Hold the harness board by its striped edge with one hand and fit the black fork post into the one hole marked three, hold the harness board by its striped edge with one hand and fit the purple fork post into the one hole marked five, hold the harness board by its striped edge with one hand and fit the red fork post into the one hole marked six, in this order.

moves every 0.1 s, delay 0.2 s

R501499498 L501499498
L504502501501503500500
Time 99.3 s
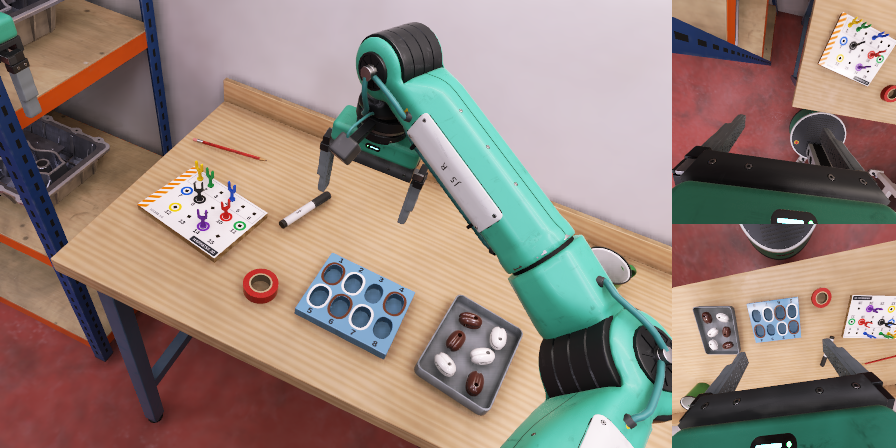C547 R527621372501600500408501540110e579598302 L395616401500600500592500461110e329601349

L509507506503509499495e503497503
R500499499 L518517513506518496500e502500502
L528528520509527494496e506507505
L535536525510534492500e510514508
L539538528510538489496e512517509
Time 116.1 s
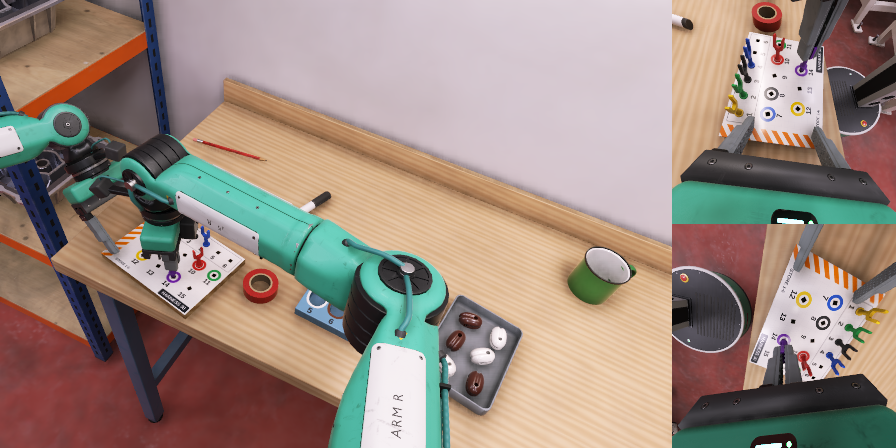C547 R456672377500600500499500600005e532611324 L434680396552578465443501418084e341631350

R501494500500502500500
R501486501500505500500
R504474504500510500500
R509467508500516500500
R520476518500520500500
R531490529499521500500
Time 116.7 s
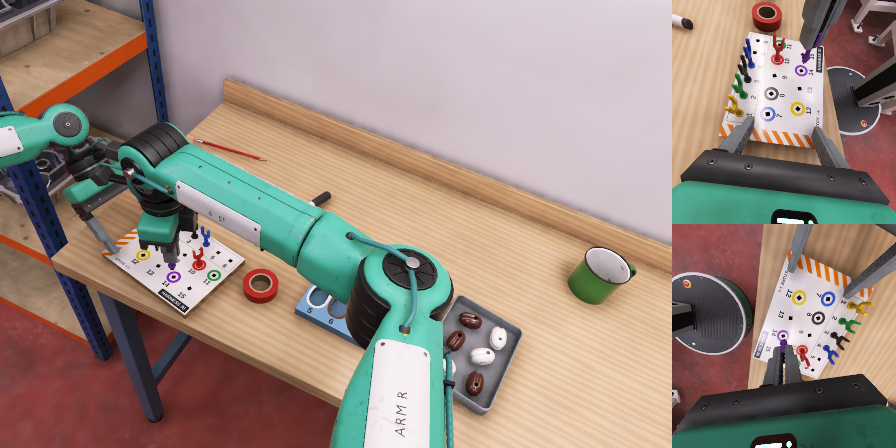C547 R457664378500600500509500600005e533606324 L434680396552578465443501418084e341631350

R535503532499521500500
R531510529500520500500
R518521517501517500500
R508528508501515500500
R502525502500510499500
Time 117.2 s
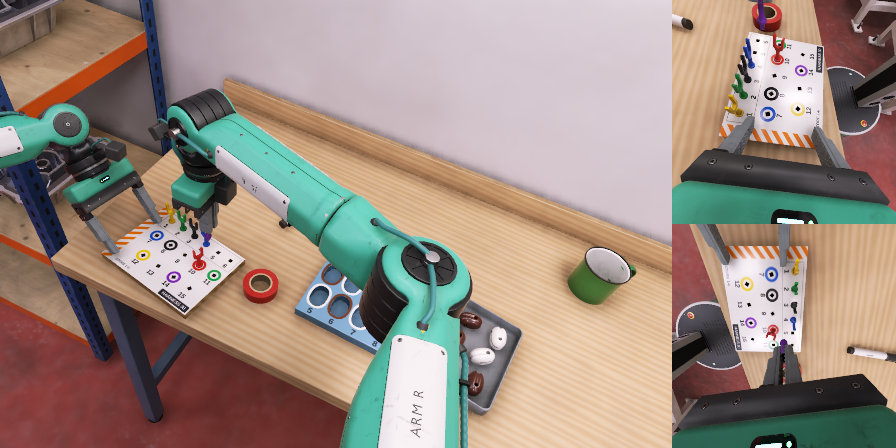C547 R472663391500600500545501589005e536607324 L434680396552578465443501418084e341631350

R500515500500505500500
R499508499500502500500
R501505500
hold
R500501500
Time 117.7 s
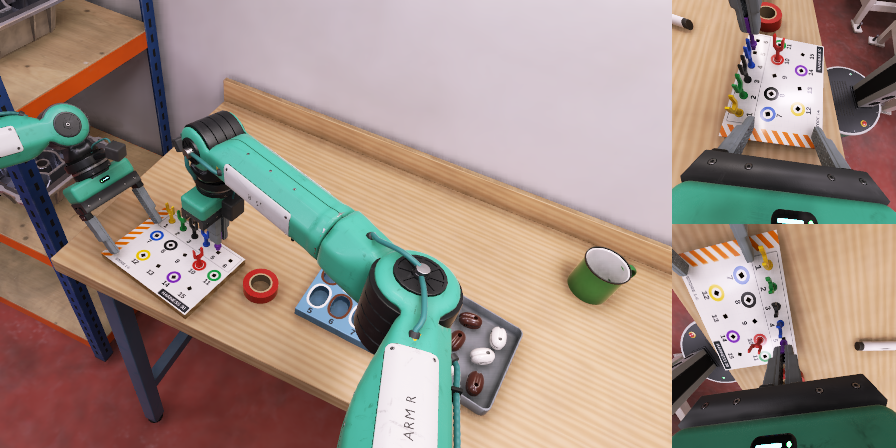C547 R473672392500600500557500582005e535611323 L434680396552578465443501418084e341631350

hold
hold
R501500500
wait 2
R501501499
R501503499
R500504499
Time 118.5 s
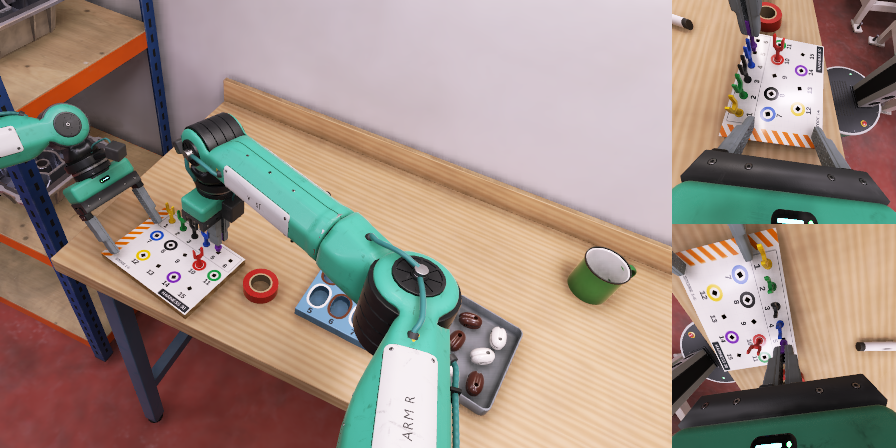C547 R473672392500600500557500582005e535611323 L434680396552578465443501418084e341631350

R500505500
R500507500
R501509500
R501510500
R501511500500500500500
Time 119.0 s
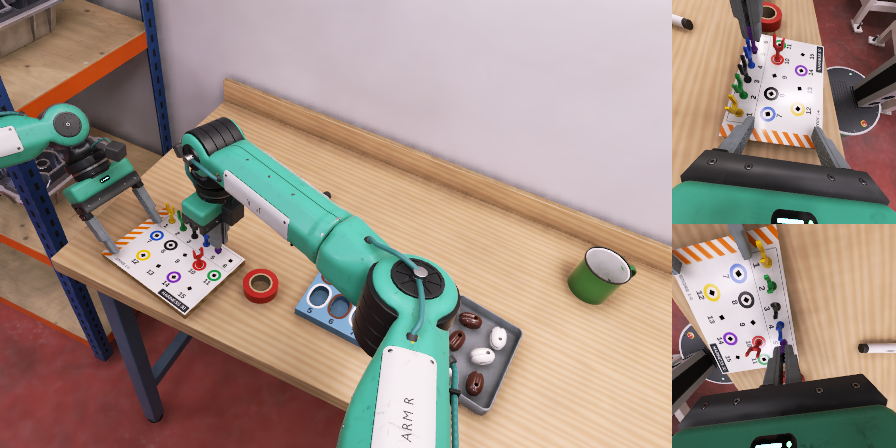C547 R473675392500600500557500582005e535612323 L434680396552578465443501418084e341631350

R501510500
hold
R501503500
R501500500
R501499500
hold
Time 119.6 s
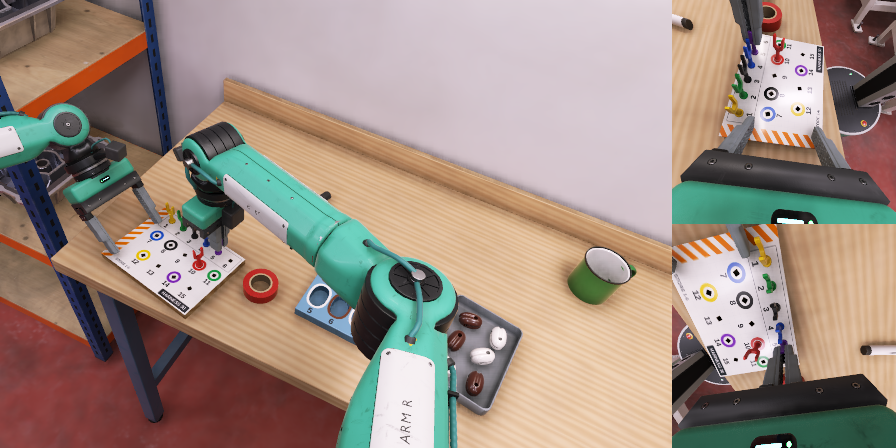C547 R473676392500600500557500582005e535613323 L434680396552578465443501418084e341632350

hold
R501499500500500500514
hold
hold
hold
R500497500
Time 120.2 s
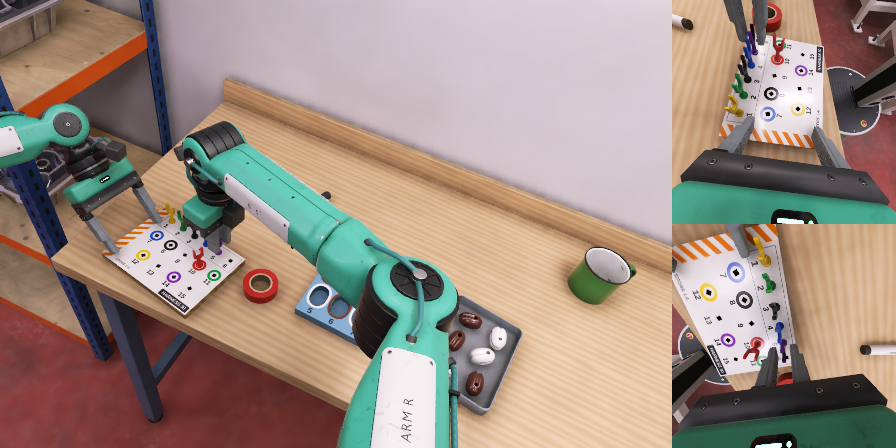C547 R473676392500600500557500582019e535613323 L434680396552578465443501418084e341631350

R500490500
R500483499500494500500
R499479499500483500500
R497481497500473500500
R494486493500466500500
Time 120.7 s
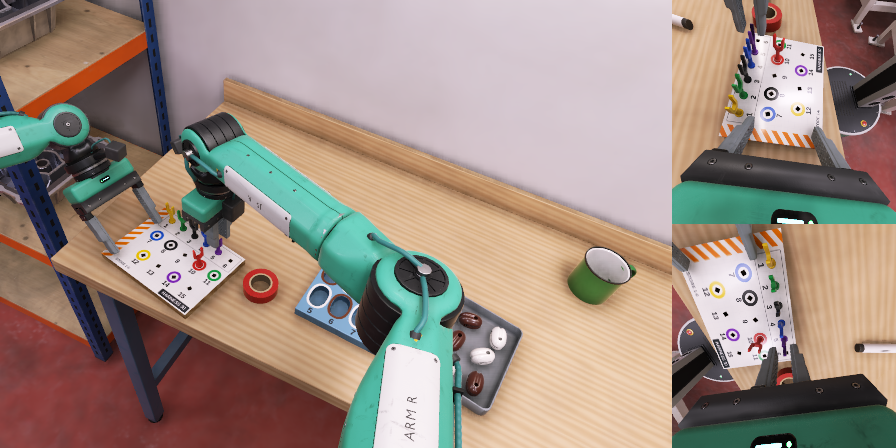C547 R473671392500600500551500586019e535611323 L434680396552578465443501418084e341631350

R491491489500461500500
R489497488500460500500
R489503488500461500500
R490507489500461501500
R493512492500465501500
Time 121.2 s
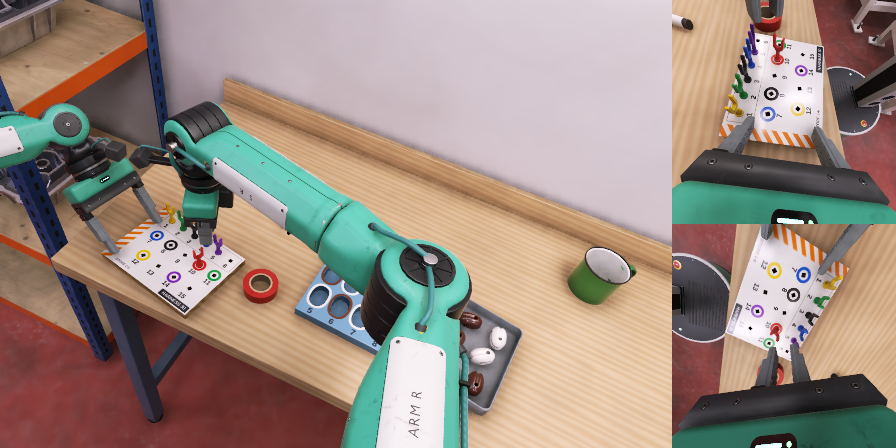C547 R468665387500600500487500599019e536606324 L434680396552578465443501418084e341631350

R497517496500473500500
R499518499500484500500
R500516500500493500500
R501511500
R501507500
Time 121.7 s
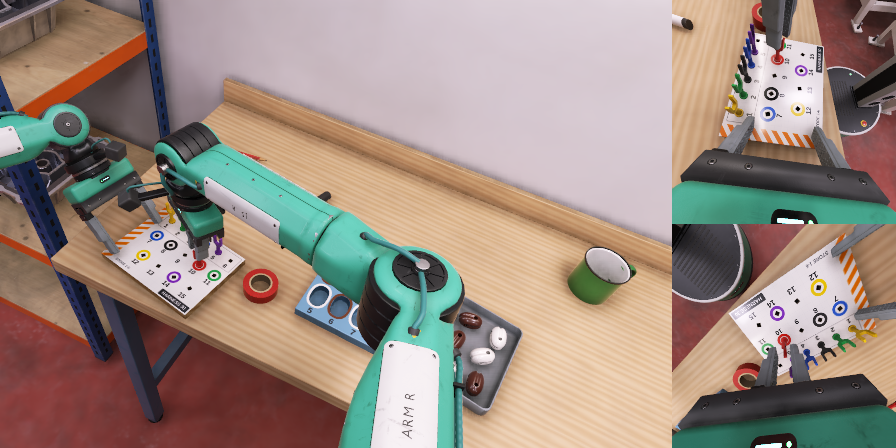C547 R466673384500600500442500581019e535610323 L434680396552578465443501418084e341631350

hold
R500502500
hold
hold
hold
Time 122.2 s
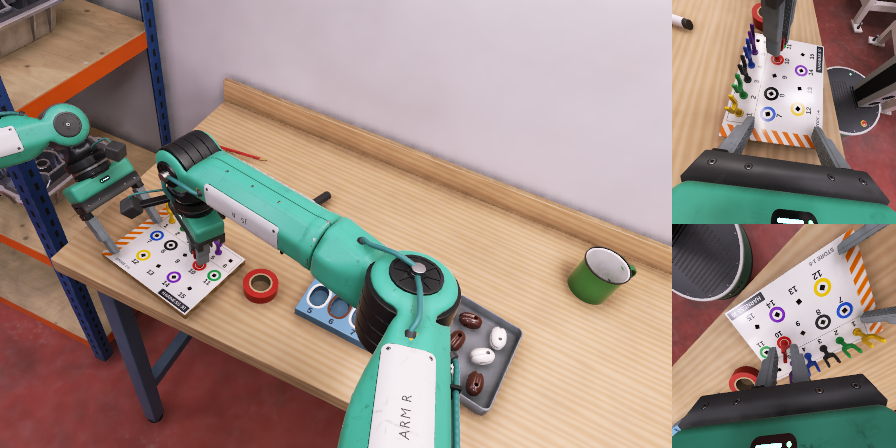C547 R466676384500600500442500581019e535611323 L434680396552578465443501418084e341631350

R500500500500500500481
hold
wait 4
R501497501
R501495501
R501491500e499500501
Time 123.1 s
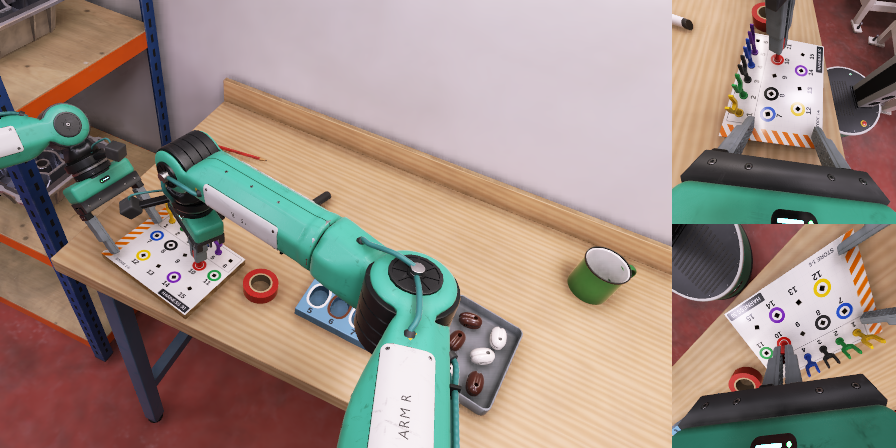C547 R465676384500600501442500581005e535611323 L434680396552578465443501418084e341631350

R501488500
R501491500
hold
hold
hold
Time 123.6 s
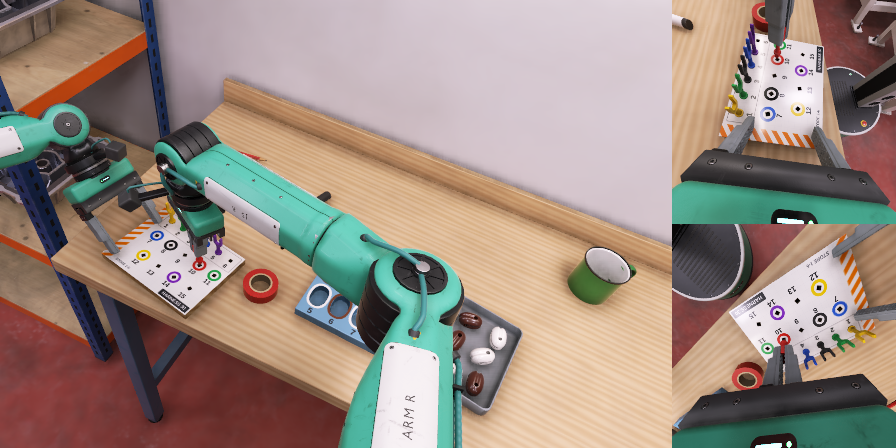C547 R466672384500600501442500581005e535610323 L434680396552578465443501418084e341632350

hold
R500501500
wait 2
R500500501
hold
R500500500
R500497500500502500500
R501491500500506500500
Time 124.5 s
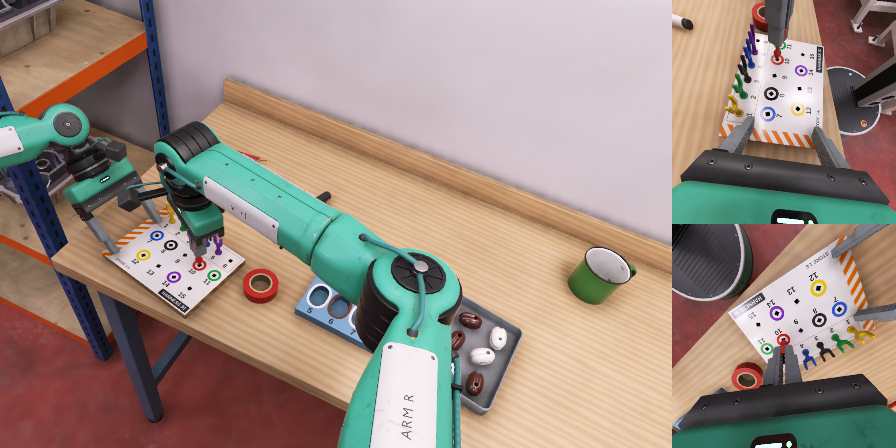C547 R465672385500600500442500581005e535610324 L434680396552578465443501418084e341632350

R501482500500515500500
R502474501499527500500
R509473503499535500500
R519480506500537500500
R527492509500537500500
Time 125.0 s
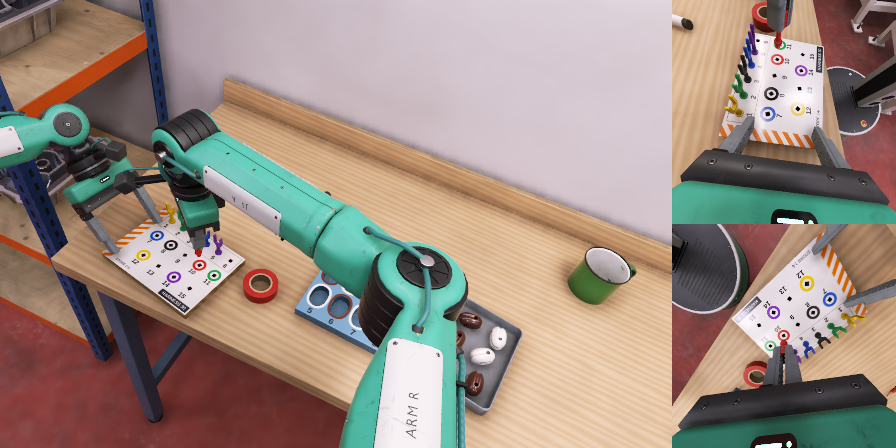C547 R466663385500600500468500595005e536605324 L434680396552578465443501418084e341632350

R529503510499538500500
R523516508499537500500
R512525504500536500500
R505527501500530499500
R502520500500518499500
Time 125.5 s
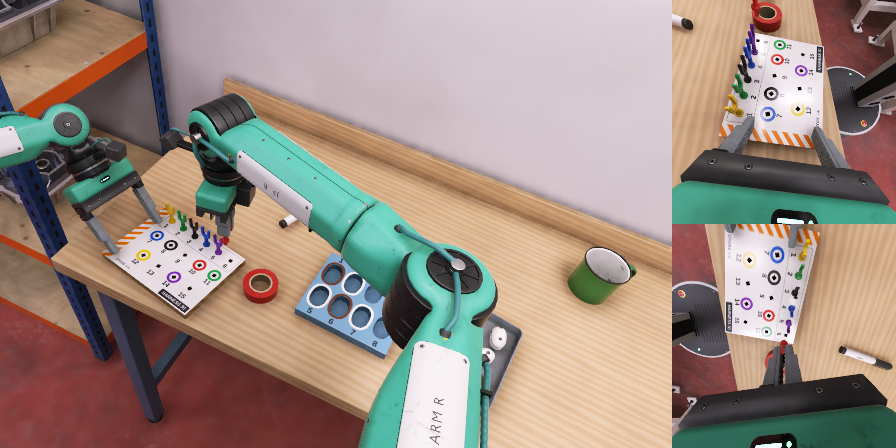C547 R478664388500600500535500594005e542608322 L434680396552578465443501418084e341632350

R500511500501508500500
R500506500
R501503500
hold
R500501500
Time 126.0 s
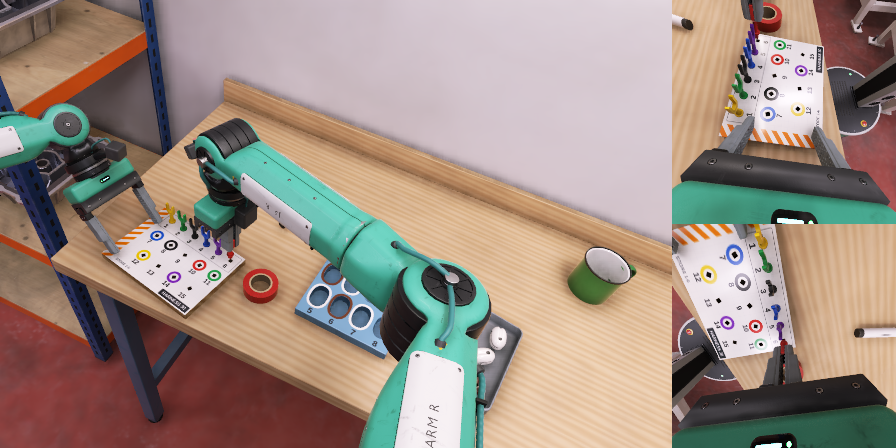C547 R478672389500600501557499582005e542611321 L434680396552578465443501418084e341632350

hold
hold
hold
R501501499
R501503498
R501504499
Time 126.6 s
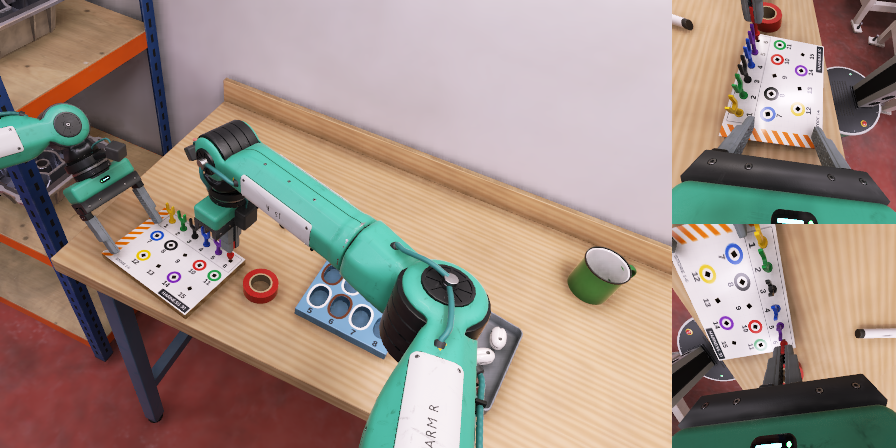C547 R478672388500600501556499583005e542611321 L434680396552578465443501418084e341632350

R500505500
R500507500
R500509500
R500510500
R500511500
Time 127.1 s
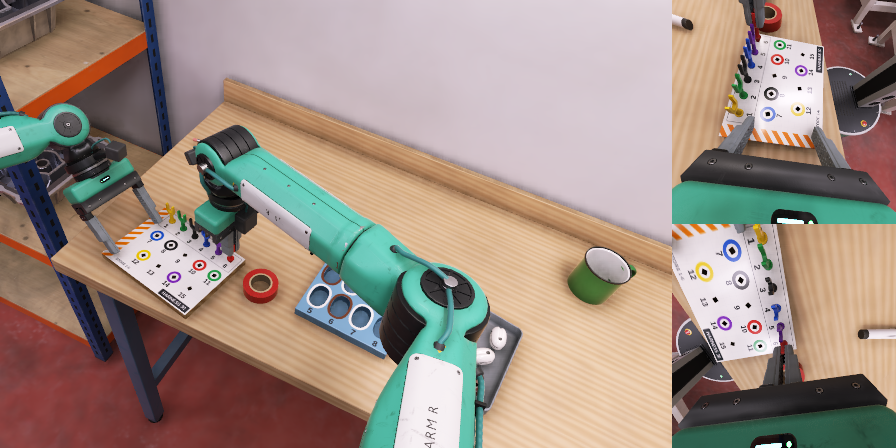C547 R479674388500600501556499583005e542612321 L434680396552578465443501418084e341632350

R500510500
R500507500
R500503500
R500500500
hold
hold
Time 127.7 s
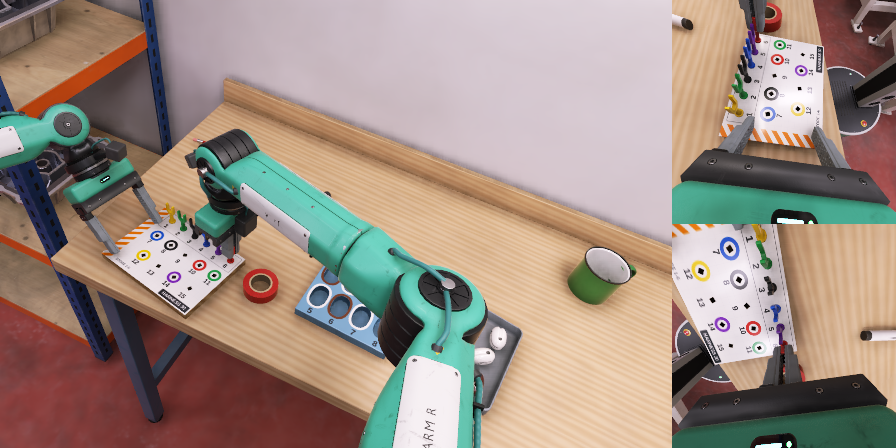C547 R479676388500600501556499583005e542613321 L434680396552578465443501418084e341632350

R500500500500500500514
hold
hold
hold
R501496500
R501488500
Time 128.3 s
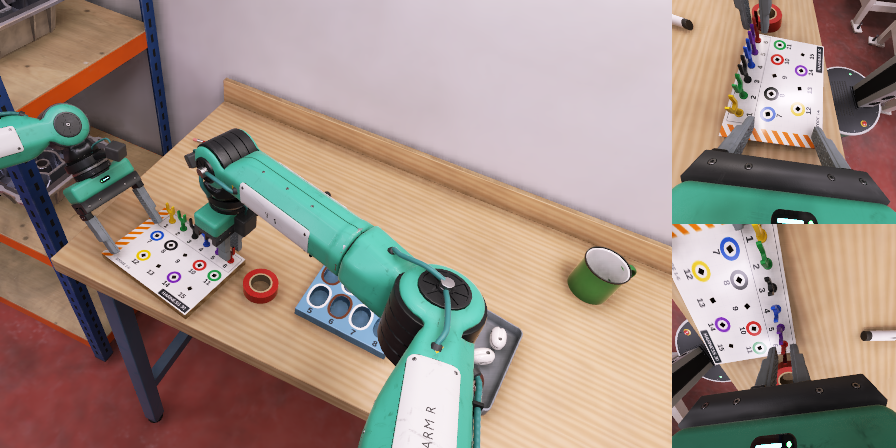C547 R478676388500600501556499583019e542613321 L434680396552578465443501418084e341632350

R501478500500500501506 L501515496501499502500
R501467500 L500512497
R501459500499501500511 L500510499501499501500
R500452500 L501510503
R500457500500500500504 L503510510
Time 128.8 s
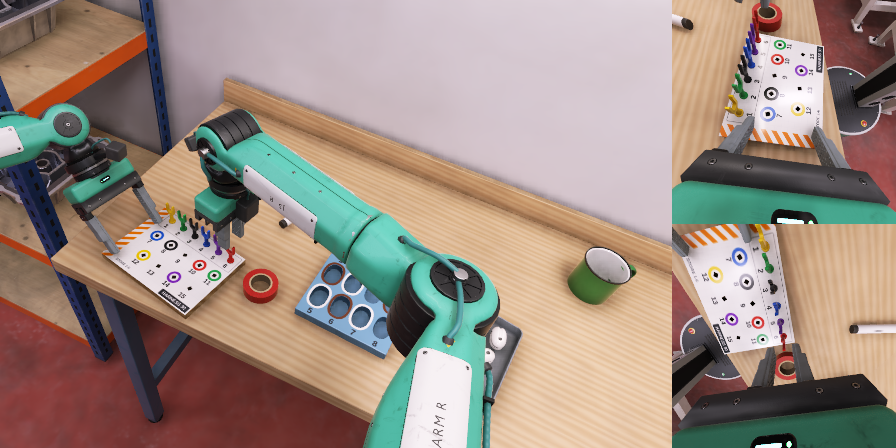C547 R479665388500600501557500582034e544608321 L434680396552578465443501418084e341632350

R500471500 L505510521
R501484501 L508510530
L510510537
L510510540
L510510541e537499521
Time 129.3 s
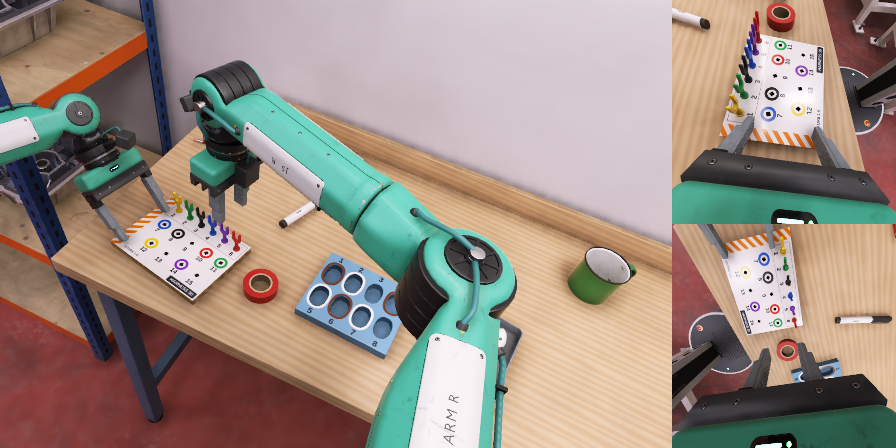C547 R479648388500600500557500582040e544598322 L437680407552578464443500418085e350633355

L510510537502499502500
L509510533
L506510525
L504510516
L502510508
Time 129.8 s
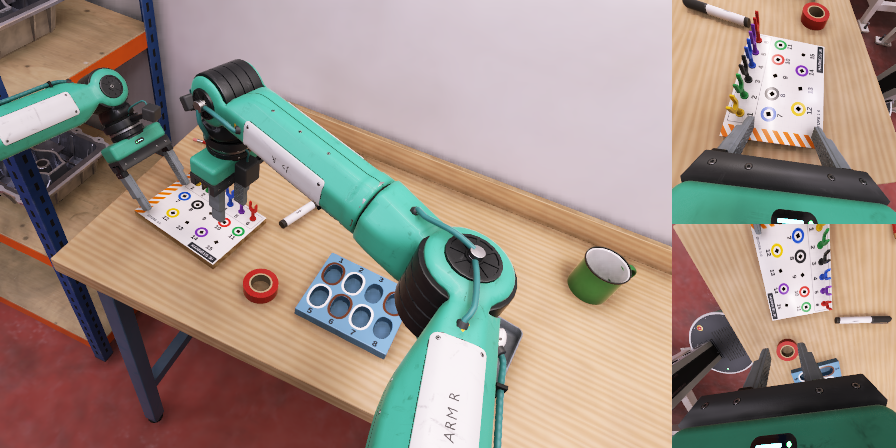C547 R479648388500600500557500582040e544598322 L442680425552578465443500418085e367631364

L501510503
hold
L501510501
hold
L500506500
L499501499
L498490499
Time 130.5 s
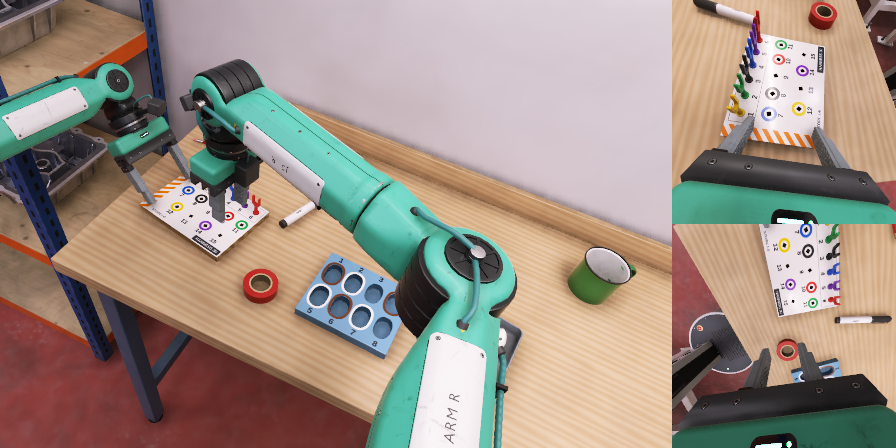C547 R479648388500600500557500582040e544598322 L442680427552578465443501418085e370631365

L496476498501500501500
L496462498
L496456499500500501500
L497460501e500482506
L497472501
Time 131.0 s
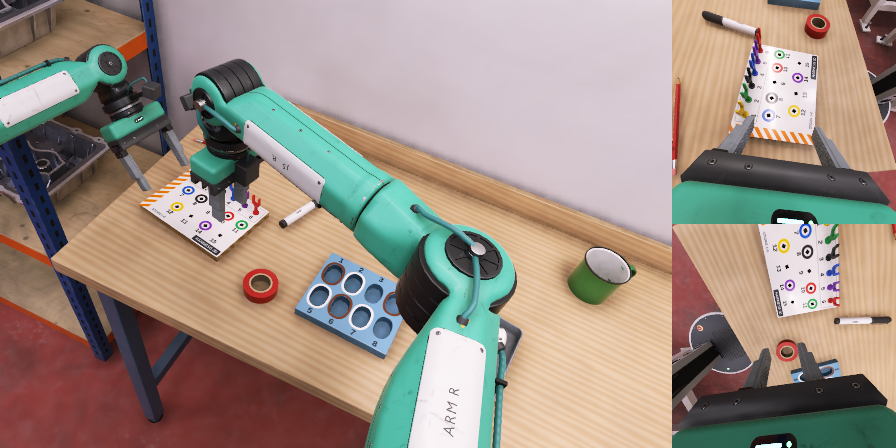C547 R478648389500600500557500582040e544598322 L441670427551579466444501417085e366628365

L499484500
L500493499
hold
hold
hold
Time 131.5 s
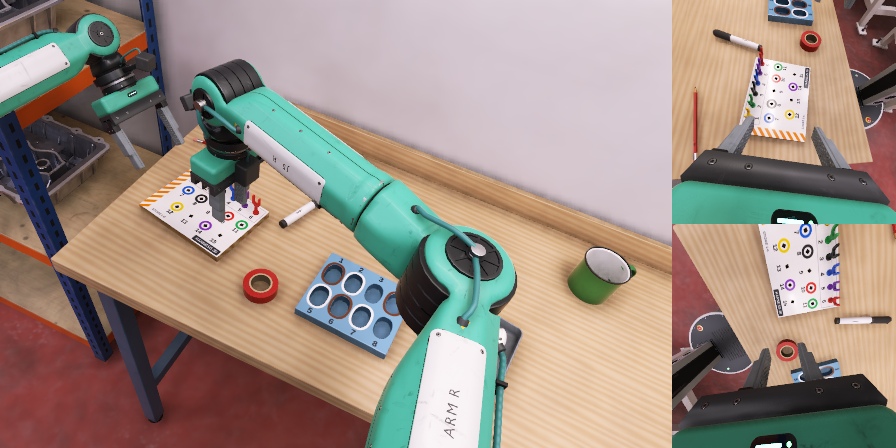C547 R478648388500600500557500582040e544598322 L439659428551579465444500417085e365622367

hold
hold
L501500498
hold
hold
L501499499
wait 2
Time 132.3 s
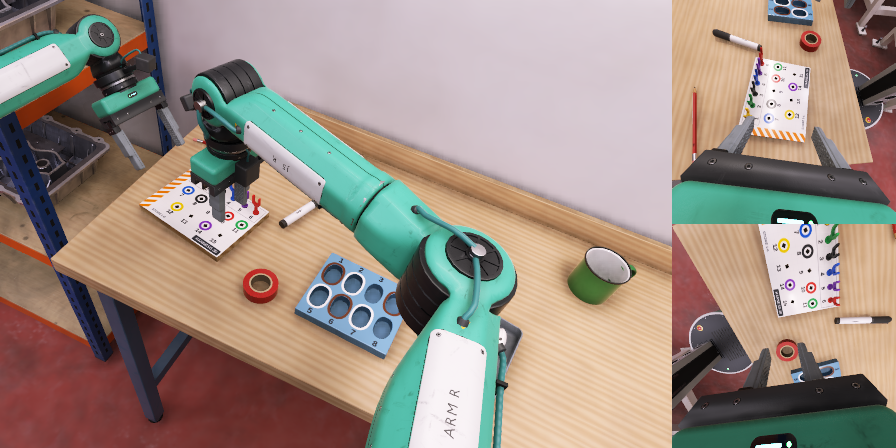C547 R479648388500600500557500582040e544598322 L440660428551579465444500417085e365623367

hold
hold
hold
hold
hold
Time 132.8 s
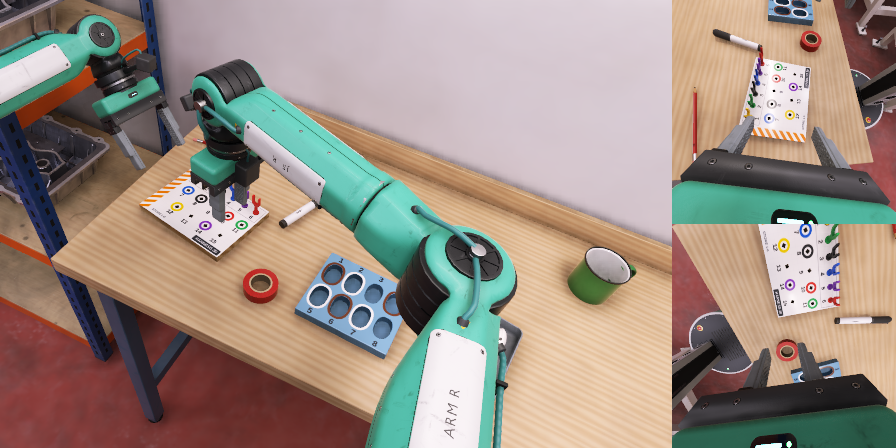C547 R479648388500600500557500582040e544598322 L440660428551579465444500417085e365623367

done
